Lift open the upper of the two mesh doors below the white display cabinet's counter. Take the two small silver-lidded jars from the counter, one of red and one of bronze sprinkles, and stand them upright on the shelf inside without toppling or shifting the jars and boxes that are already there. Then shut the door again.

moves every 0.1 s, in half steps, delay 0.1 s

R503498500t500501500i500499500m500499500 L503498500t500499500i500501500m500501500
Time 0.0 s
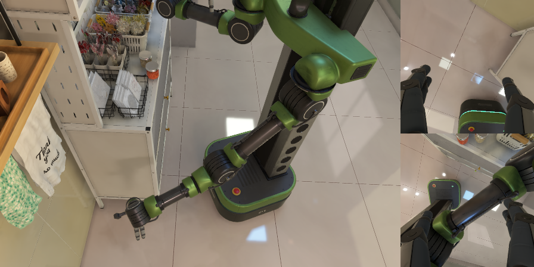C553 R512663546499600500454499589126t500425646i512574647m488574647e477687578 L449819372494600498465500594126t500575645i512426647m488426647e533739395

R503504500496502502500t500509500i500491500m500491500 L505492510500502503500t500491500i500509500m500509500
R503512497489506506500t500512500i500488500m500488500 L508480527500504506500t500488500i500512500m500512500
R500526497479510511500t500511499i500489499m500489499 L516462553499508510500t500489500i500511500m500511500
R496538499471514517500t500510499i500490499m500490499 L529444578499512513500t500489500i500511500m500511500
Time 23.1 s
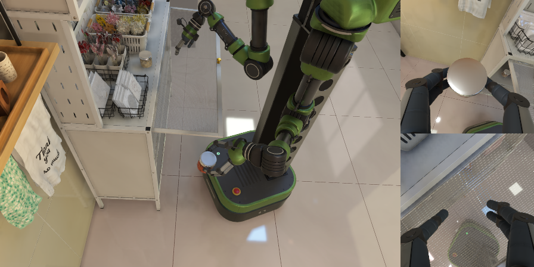C553 R490735561468593519555502583070t500456646i512543647m488543647e578718515 L519722390416555497490490599048t500532645i512468646m488466646e607720445

R407452439513464536500
R411452434513466536500
R418452430514466538500
R424452430516468536500
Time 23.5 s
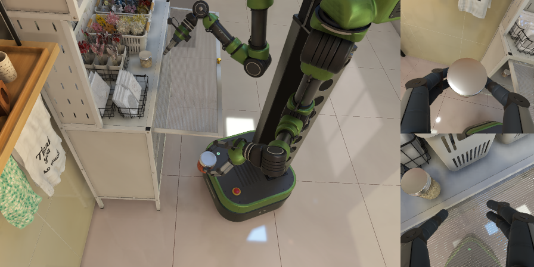C553 R475728552449584518538504592070t500456646i512543647m488543647e578719520 L519722390416555497490490599048t500532645i512468646m488466646e607720445

R432452429516470536500
R439454430514472535500
R454462438513476531500
R465470449510480525500
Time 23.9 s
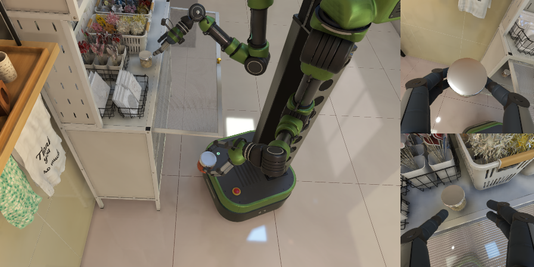C553 R464720541432571515523502597070t500456646i512543647m488543647e578719524 L519722390416555497490490599048t500532645i512468646m488466646e607720445

R479480467506488517500
hold
hold
hold
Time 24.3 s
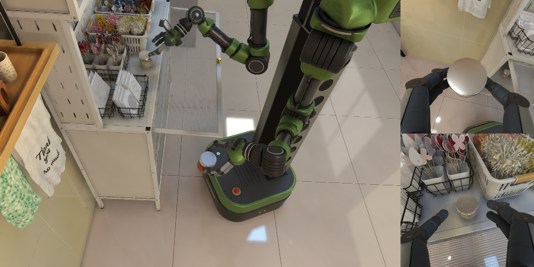C553 R460717536425564513516500599070t500456646i512543647m488543647e579719526 L519722389416555497490490599048t500532645i512468646m488466646e607720445

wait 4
R503500503
hold
hold
hold
R493514502
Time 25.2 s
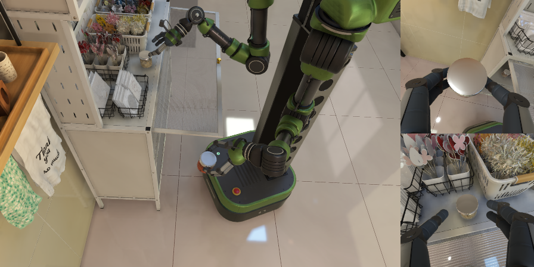C553 R460717536424564512516500599070t500456646i512543647m488543647e579719526 L519722389416555497490490599048t500532645i512468646m488466646e607720445

R482532502 Lt500484497m500516496
R469552504
R462562506
R465562506
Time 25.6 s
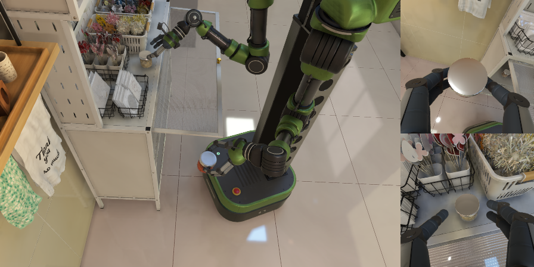C553 R457722536424564512516500599070t500456646i512543647m488543647e579719526 L519722389416555497490490599048t500533645i512469646m488467646e607720445

R469556507t500504500i500496500m500496500
R476546505t500505500i500495500m500495500
R480538504t500505500i500495500
R487524502t500505500i500495500m500495500
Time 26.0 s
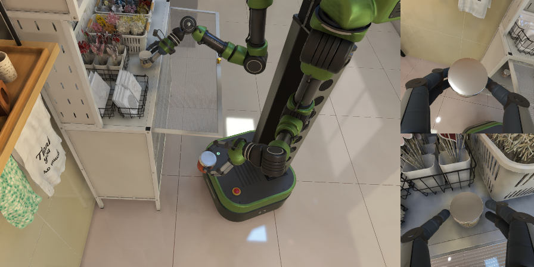C553 R452731537424564512516500599063t500460646i512540647m488540647e577720527 L519722390416555497490490599048t500533645i512469646m488467646e607720445

Rt500505500i500495500m500495500
R499504501t500505500i500495500m500495500
Rt500505500i500495500m500495500
Rt500505500i500495500m500495500
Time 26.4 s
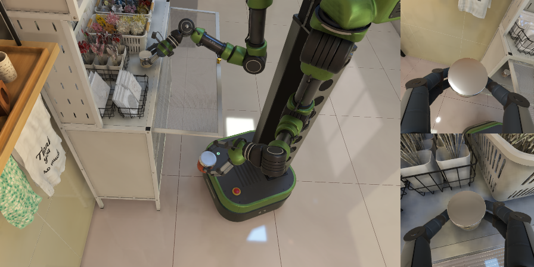C553 R451733537424564512516500599053t500465646i512535647m488535647e576720527 L519722390416555497490490599048t500533645i512469646m488467646e607720445

Rt500501500i500499500m500499500
Rt500507499i500495499m500495499
Rt500514497i500490498m500490498
Rt500519495i500486497m500486497
Rm500486497
R501496501t500518495i500485497m500484497
R504484501
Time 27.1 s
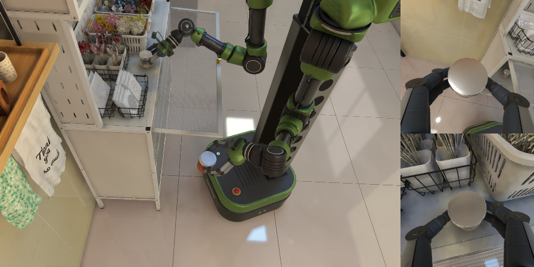C553 R451733537424564512516500599048t500468645i512533647m488533647e576720527 L519722390416555497490490599048t500533645i512469646m488467646e607720445

R508470500
R521452495500498500500
R536444484500496497500
R552448458504490490500
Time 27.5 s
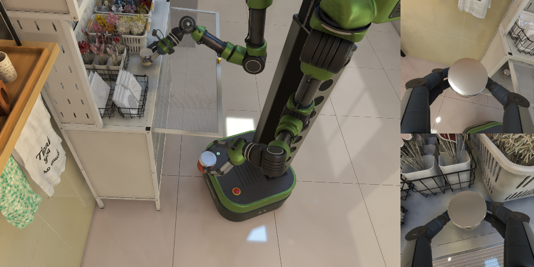C553 R452729537424564512516500599048t500468645i512533647m488533647e576720527 L519722390417555497490490599048t500533645i512469646m488467646e607720445

R562464427505484483500
R567484398508476477500
R570502382509472476500
R573514377508470477500
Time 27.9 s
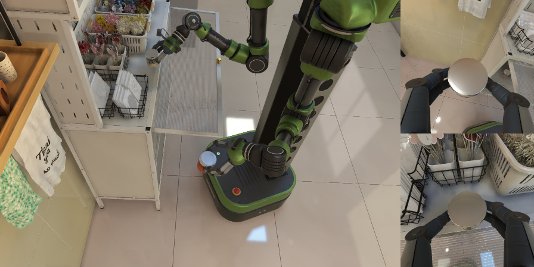C553 R461724526429570508507496600048t500468645i512533647m488533647e579720528 L519722389416555497490490599048t500533645i512469646m488467646e607720445

R574522375505470483500
R574526375501470490500
R574530375497470497500
R578528376494468503500
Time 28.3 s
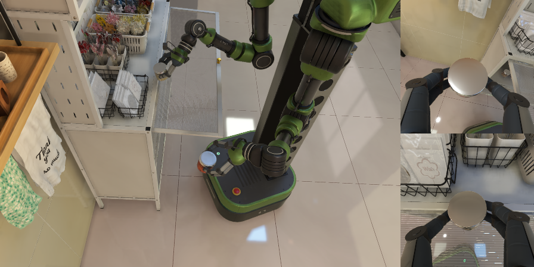C553 R472727507435576500491493599048t500468645i512533647m488533647e584718534 L519722389416555497490490599048t500533645i512469646m488467646e607720445

R581524379493466507500
R587520382492462509500
R592514386491462510500
R597512388490460507500
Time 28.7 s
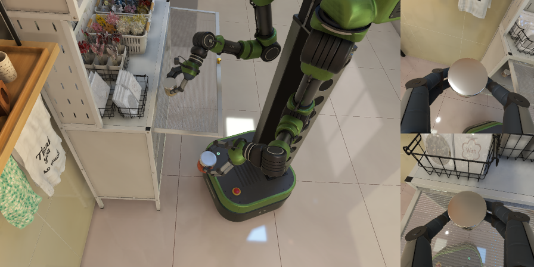C553 R484731488434574486474495596048t500468645i512533647m488533647e591715544 L519722389416555497490490599048t500533645i512469646m488467646e607720445

R602508392492460506500
R605506395492458503500
R608504401493458502500
R614504406493458502500
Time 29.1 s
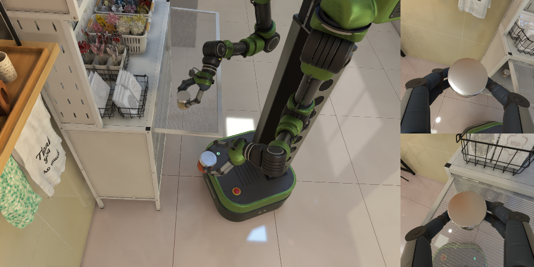C553 R499732471436571470455497589048t500468645i512533647m488533647e591712557 L519722390416555497490490599048t500533645i512469646m488467646e607720445

R618504410494458500500
R624506418494458500500
R629506425494458500500
R633508435494458497500
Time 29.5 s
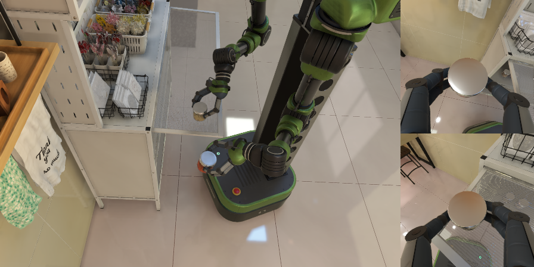C553 R517733457444570455437499578048t500468645i512533647m488533647e582712566 L519722390416555497490490599048t500533645i512469646m488467646e607720445

R635510442494458497500
R638516450493458496500
R637526460493458493500
R632542475494460492500
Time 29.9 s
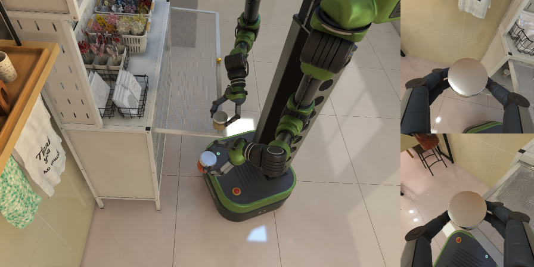C553 R538735448456569442422502562048t500468645i512533647m488533647e571711572 L519722390416555497490490599048t500533645i512469646m488467646e607720445

R621554489494462492500
R595560506497468492500
R566558517498476493500
R538542518
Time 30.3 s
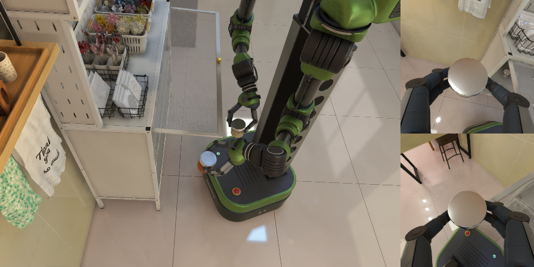C553 R555743446470568433412506546048t500468645i512533647m488533647e562710576 L519722389416555497490490599048t500533645i512469646m488467646e607720445

R519524512500492497500
hold
hold
hold
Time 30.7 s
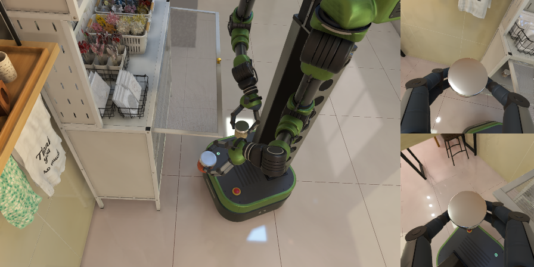C553 R559747447475569432410508542048t500468645i512533647m488533647e561709579 L519722390416555497490490599048t500533645i512469646m488467646e607720445

hold
R500500500 L501500501
R500506500e501508501 L501506501e500508500
R500516500e501516501 L501516501e500518500
R501528501e501528501 L501528499e500530500
R501538501e501540501 L501538499e500542500
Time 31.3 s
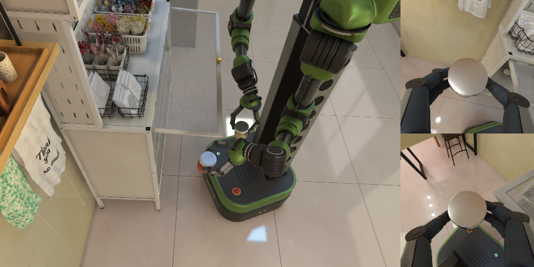C553 R559748447475569432409508542048t500468645i512533647m488533647e562710579 L519723390416555497490490599048t500533645i512469646m488467646e607720445

R501550501e501550501 L501550499e500550500
R500560500e500556500 L500560500e501556501
R500570500e500558500 L501570501e502558504
R500566500e500558500 L501566501e502558504
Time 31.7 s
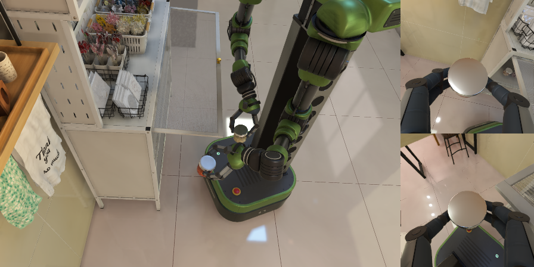C553 R559755447475569432409508542048t500468645i512533647m488533647e562716579 L519730389416555497490490599048t500533645i512469646m488467646e607727445

R501562501e500558500 L501562501e501558501
R501558501e500558500 L500558500e500558500
R501558501e500558500 L500558500e500558500
R500558500e500558500 L500558500e500558500
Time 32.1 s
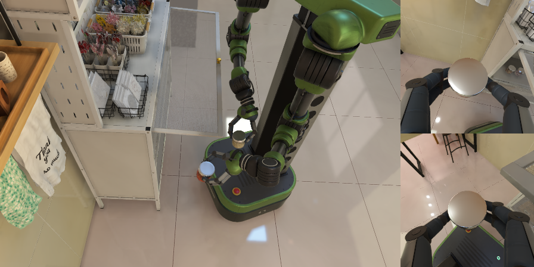C553 R559765447475569432410508542048t500468645i512533647m488533647e562725579 L519740390416555497490490599048t500533645i512469646m488467646e608736446

R500556500e500558500 L500556500e500558500
R500554500e500558500 L501554501e500558500
R501556501e500558500 L501556501e500558500
R501556501e500558500 L503556500e500558500
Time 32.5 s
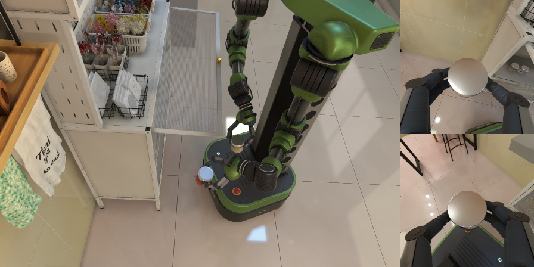C553 R559774447475569432410508542048t500468645i512533647m488533647e562734579 L519749390416555497490490599048t500533645i512469646m488467646e608745446

R501556501e500558500 L501556499e500558500
R500558500e500558500 L501558499e500558500
R500558500e500558500 L500556500e500558500
R500558500e500558500 L501556501e500558500
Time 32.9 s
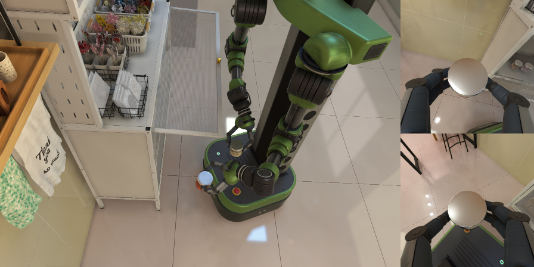C553 R559783448475569432409508542048t500468645i512533647m488533647e562743579 L519758389416555497490490599048t500533645i512469646m488467646e608753446

R501558499e500558500 L501558501e500558500
R503556500e500558500 L501556501e500558500
R501558501e500558500 L500558500e500558500
R501554501e501558501 L500554500e499558499
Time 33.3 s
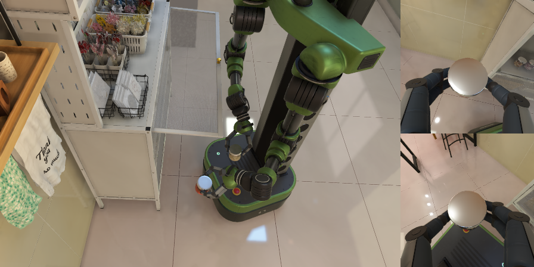C553 R559792447475569432410508542048t500468645i512533647m488533647e562752579 L519767390416555497490490599048t500533645i512469646m488467646e608762446

R500556500e501558501 L500554500e499558499
R500554500e500558500 L500554500e500558500
R500558500e500558500 L501556501e500558500
R500558500e500558500 L501558501e500558500
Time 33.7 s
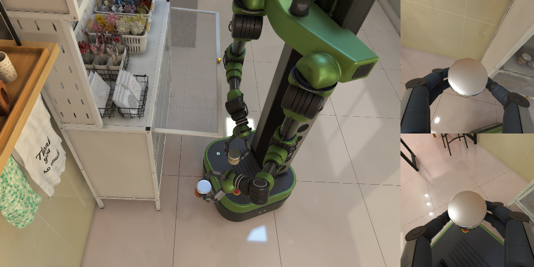C553 R559800447475569432409508542048t500468645i512533647m488533647e562761579 L519775390416555497490490599048t500533645i512469646m488467646e608771446

R501558501e500558500 L503558500e500558500
R501556501e500558500 L501556499e500558500
R501556501e500558500 L501556499e500558500
R500554500e500558500 L500554500e499558499
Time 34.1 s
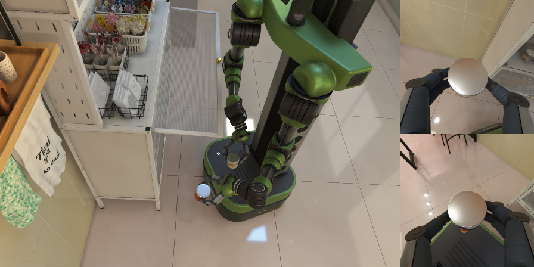C553 R559809448475569432410508542048t500468645i512533647m488533647e562769579 L519784390416555497490490599048t500533645i512469646m488467646e608780446

R500550500e500558500 L500548500e499558499
R500540500e500554500 L500540500e498556496
R500530500e500542500 L501530501e499542499
Re500526500 L501518501e499526499
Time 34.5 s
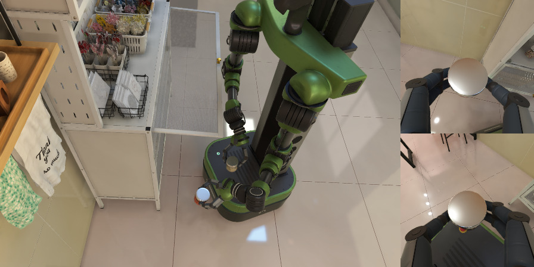C553 R559817448475569432409508542048t500468645i512533647m488533647e562778579 L519792389416555497490490599048t500533645i512469646m488467646e607789446

hold
Rt500516496m500484496
hold
hold
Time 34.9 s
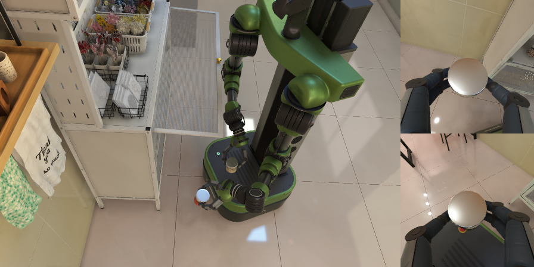C553 R559819447475569432410508542048t500468645i512533647m488533647e562781579 L519794390416555497490490599048t500533645i512469646m488467646e607792445

R480500501500502503500 L491506513498502496500
R453498501500504506500 L478510526495504490500
R418498503500506508500 L464518548491508483500
R391494509499508510500 L453524566489510482500
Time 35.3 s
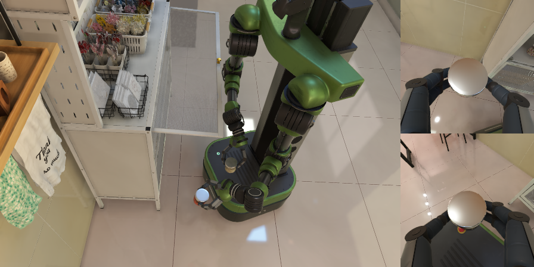C553 R556819448474569432410507542048t500468645i512533647m488533647e564781578 L518795391417556497491491599048t500533645i512469646m488467646e608792445

R372494518499510510500 L447530584489510482500
R361492527499510510500 L445534599491510483500t500482495i500513497m500514497
R359492538499512510500 L446536606492510488500
R358490548498512509500 L449538611
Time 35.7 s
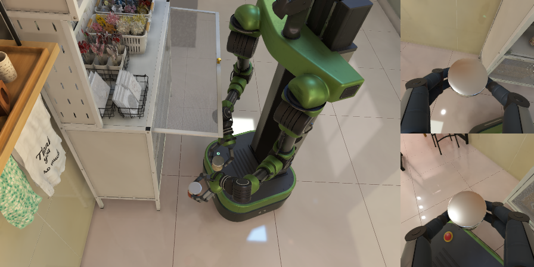C553 R539819449468567433411503546048t500468645i512533647m488533647e579782572 L510800402423564498495497600048t500533645i512469646m488467646e613792443

R361490559497514506500 L454540612497508497500
R363490567499514504500 L457540615499506499500
R364490574500516503500 L458540616500506500500
R369490578501516501500 L458540616500506500500
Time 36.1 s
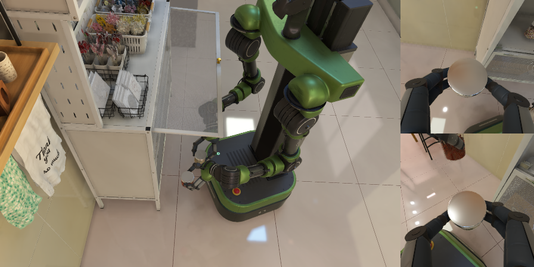C553 R517817457461565435414501552048t500468645i512533647m488533647e591785557 L503806419426567499499500600047t500532645i512469646m488467646e619791438

R373490584500516500500 L461540616501506501500
R378490591501516499500 L462540618501506501500
R385490601501518499500 L464536619
R394490609500520500500 L465534620501504501500
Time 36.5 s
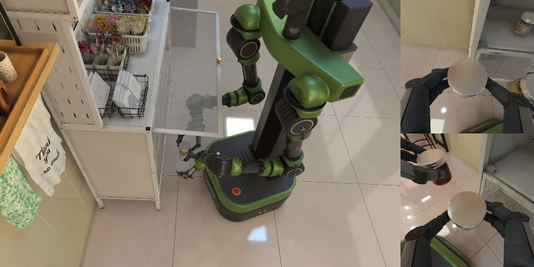C553 R497816469456565438418501558048t500468645i512533647m488533647e589789541 L497812436426567501501500600047t500532645i512469646m488467646e621791432

R407490618500522500500 L467530622501504501500
R420490628497526500500 L468524623
R435492636497530500500 L470516624
R449492641496534502500 L471510626
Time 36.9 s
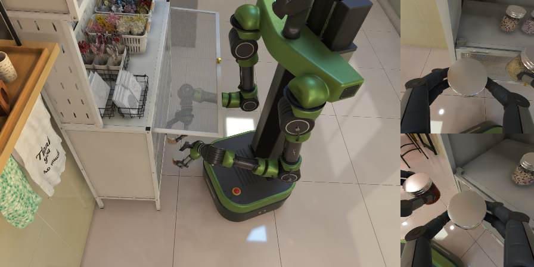C553 R482814487450565442425502566048t500468645i512533647m488533647e581791531 L491817455426567502503500600047t500532645i512469646m488467646e617792425

R462492645497538503500 L473502627
R475492645497542503500 L474498628
R486494648499546504500 L477496628
R496498649499548504500 L477494628
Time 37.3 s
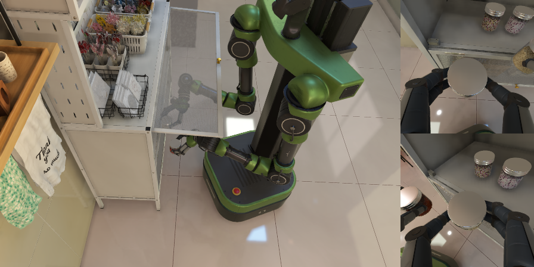C553 R474813509440563450438503578048t500468645i512533647m488533647e578792525 L486819474425567502503500600047t500532645i512469646m488467646e607794424

R508500648500552503500 L478492627500500503500
R515502649500552503500 L480490628
R519504648503554503500 L483486628500500506500
R523504646503554503500 L484484627500500508500
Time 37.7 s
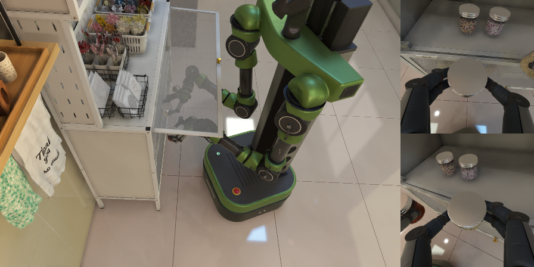C553 R474813532428561467460503591048t500468645i512533647m488533647e577792519 L483818493425566502503500600047t500532645i512469646m488467646e596794429

R524504642503554503500 L484482621500500511500
R527502636503550503500 L486480612502500513500
R525502615503544503500 L488480595502500513500
R521500593503536503500 L493482575502500510500
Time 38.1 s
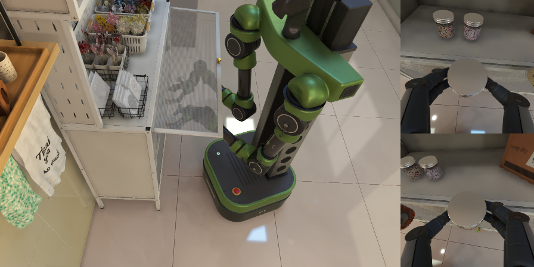C553 R477814554421560488485501599048t500468645i512533647m488533647e574791514 L480816512422562501502501600047t500532645i512469646m488467646e587793437

R514500559503524503500 L496488548502500507500
R508498532501514501500 L500492527
L500496511500500503500
R503498503 L500496503
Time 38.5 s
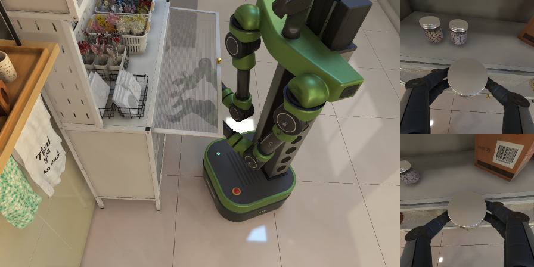C553 R479814567419559500501500600048t500468645i512533647m488533647e571791512 L478814522419559502502500600047t500532645i512469646m488467646e583792442

hold
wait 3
R500498497 L503498497
R500496497
hold
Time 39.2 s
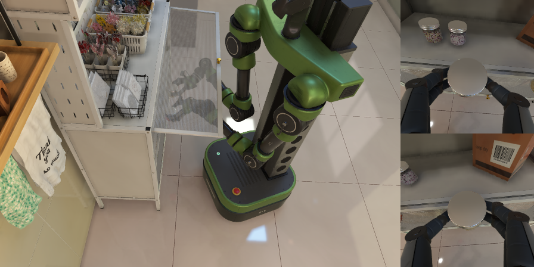C553 R479814567419559502502500600048t500468645i512533647m488533647e571791512 L478813522419559502502500600047t500532645i512469646m488467646e583792443

hold
hold
R485498505 L486498512
R465496511 L467496524
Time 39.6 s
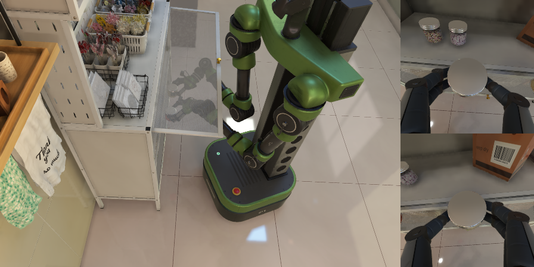C553 R479814567419559501502500600048t500468645i512533647m488533647e572791512 L478813522419559501502500600047t500532645i512469646m488467646e583792442

R436496520500502500500 L441496541500502500500
R415494528500504497500 L419498553500504497500
R396494530498512493500 L402496559500510494500
R388494530498520490500 L391496560500518489500
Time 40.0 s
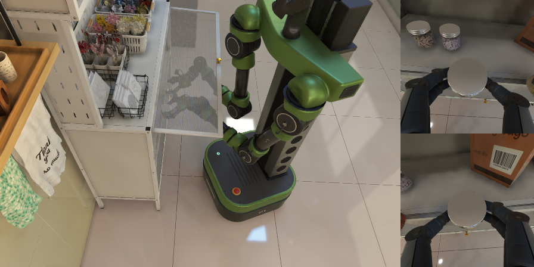C553 R470814570420560502503500600048t500468645i512533647m488533647e569793518 L469814528419559502503500600047t500532645i512469646m488467646e577790448

R392494523498526487500 L392496550499526486500
R400494517499526486500 L398496537499528483500
R420500510500520489500 L416500523501522487500
R438506505 L433504514500514492500
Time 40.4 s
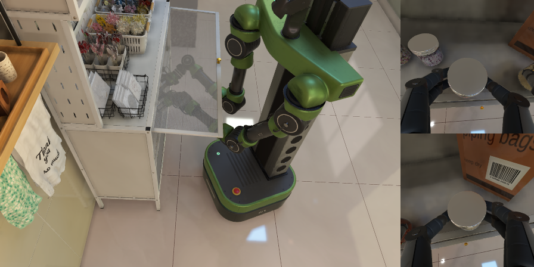C553 R453814574425565511515500599048t500468645i512533647m488533647e562794528 L453814536425565511515501599048t500532645i512469646m488467646e562782457

R459516503 L456516506
R475522501500504500500t500513498i500489498m500488498 L473522503t500487497i500511498m500511498
R489520500t500504499i500496499m500496499 L489520500t500496499i500504499m500504499
Rt500499500i500501500m500501500 Lt500501500i500499500m500499500
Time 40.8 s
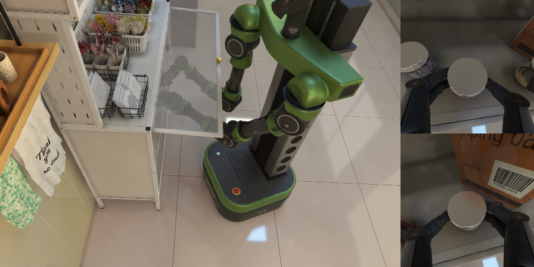C553 R446816575427567514519500598048t500467645i512533647m488533647e558794532 L446817537427567514519500598048t500533645i512469646m488467646e553776461

Rt500498500i500502500m500502500 Lt500502500i500498500m500498500
Rt500498500i500503500m500503500 Lt500503500i500497500m500497500
Rt500497500i500504500m500504500 Lt500504500i500496500m500496500
Rt500490500i500509500m500509500 Lt500509500i500491500m500491500
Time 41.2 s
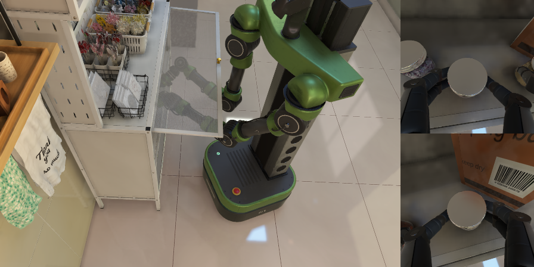C553 R446817575427567514520500598054t500465645i512535647m488535647e558794532 L445817537427567514519500598054t500536645i512466646m488464646e552776461

Rt500491500 Lm500493500
Rm500505500 Li500494500
hold
hold
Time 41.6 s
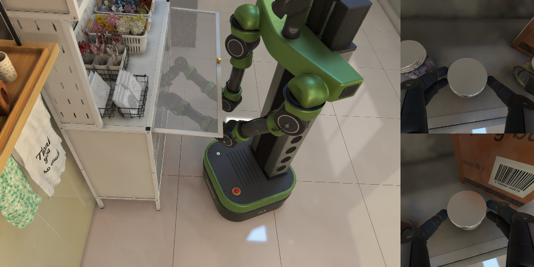C553 R446817575427567514520500598070t500456645i512543647m488543647e558794532 L445818537427567514519500598070t500544645i512457646m488457646e552776461

hold
R511494497 L513494498
R524490495 L524490495501500501500
R541486491502500504500 L542486493502500504500
R555482491502500507500 L555482491502500507500
R575480490503500511500 L573482489503500511500
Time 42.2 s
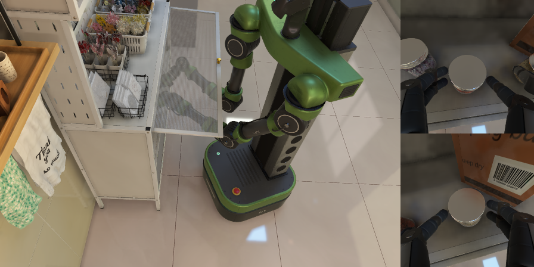C553 R449817574427567514520500598071t500456645i512543647m488543647e560794531 L448817537427567514519500598070t500544645i512457646m488457646e555777460

R592480489503500514500 L590482488503500514500
R604484490502500515500 L603484489503500514500
R611488491502500513500 L611488491502500513500
R600494494 L600492494
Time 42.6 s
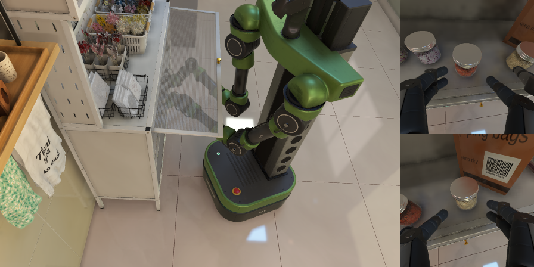C553 R461814573423562515519500598071t500456645i512543647m488543647e568793522 L460814535423562515519500598070t500544645i512457646m488457646e566785454

R582498497 L583498498500500506500
R554500498 L555500499
hold
hold
